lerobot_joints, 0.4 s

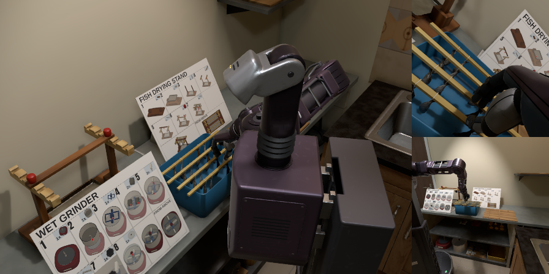R joints 79 127 -124 121 24 -23 68, 187 -495 175, 0 -1 -100, 87 -49 0, 18, tips 12 24 104, 20 55 105, 6 55 105, -8 34 56, -18 33 50. Torso joints 802. Base. Camera 89 609 1079, 11 -79 -60, -99 -14 1
{"j1.pos": 78.9, "j2.pos": 126.6, "j3.pos": -124.4, "j4.pos": 120.6, "j5.pos": 23.6, "j6.pos": -23.4, "j7.pos": 68.1, "grip.pos": 22, "thumb_x.pos": 12.2, "thumb_y.pos": 24.1, "thumb_z.pos": 104.2, "index_x.pos": 19.6, "index_y.pos": 54.5, "index_z.pos": 105.2, "middle_x.pos": 5.5, "middle_y.pos": 54.7, "middle_z.pos": 105.2, "ring_x.pos": -8.3, "ring_y.pos": 33.8, "ring_z.pos": 55.9, "little_x.pos": -18.0, "little_y.pos": 32.9, "little_z.pos": 50.4, "t1.pos": 802.0, "forward.pos": 0.0, "left.pos": 0.0, "turn_left.pos": 0.0}

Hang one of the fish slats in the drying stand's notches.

{"j1.pos": 88.1, "j2.pos": 124.4, "j3.pos": -133.7, "j4.pos": 116.2, "j5.pos": 18.8, "j6.pos": -24.0, "j7.pos": 70.0, "grip.pos": 22, "thumb_x.pos": 12.1, "thumb_y.pos": 24.6, "thumb_z.pos": 104.3, "index_x.pos": 19.6, "index_y.pos": 54.7, "index_z.pos": 105.3, "middle_x.pos": 5.6, "middle_y.pos": 54.8, "middle_z.pos": 105.2, "ring_x.pos": -8.3, "ring_y.pos": 34.5, "ring_z.pos": 55.7, "little_x.pos": -17.6, "little_y.pos": 32.2, "little_z.pos": 49.9, "t1.pos": 802.0, "forward.pos": -0.1, "left.pos": -0.2, "turn_left.pos": 0.0}
